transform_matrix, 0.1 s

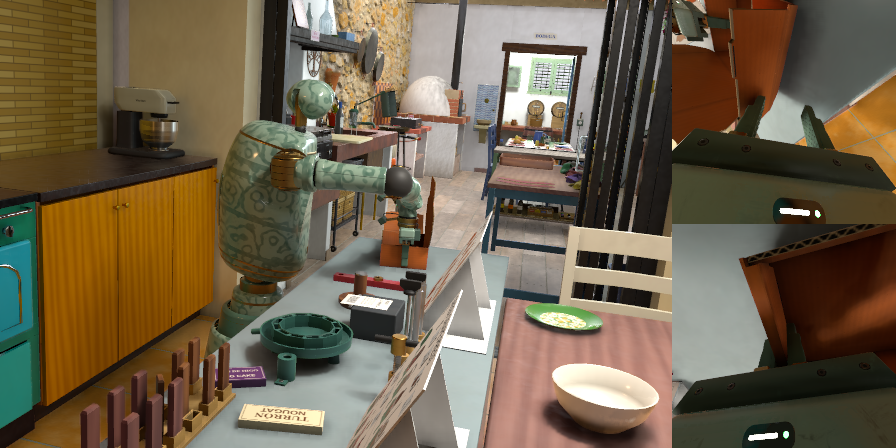R 484 -21 802, 1 -2 -100, 7 100 -2, 9. L 525 313 858, 18 -75 -63, 5 65 -76, 52. Base. Camera 227 -2148 1372, 1 98 -21, 100 0 7
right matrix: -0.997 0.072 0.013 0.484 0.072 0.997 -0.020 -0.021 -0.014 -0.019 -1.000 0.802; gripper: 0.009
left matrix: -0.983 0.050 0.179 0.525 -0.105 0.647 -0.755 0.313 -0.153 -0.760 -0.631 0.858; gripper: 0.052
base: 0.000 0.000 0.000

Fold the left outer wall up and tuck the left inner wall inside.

right matrix: -0.998 0.067 0.008 0.484 0.067 0.997 -0.039 -0.021 -0.011 -0.039 -0.999 0.801; gripper: 0.006
left matrix: -0.982 0.053 0.182 0.525 -0.106 0.645 -0.757 0.312 -0.157 -0.763 -0.627 0.857
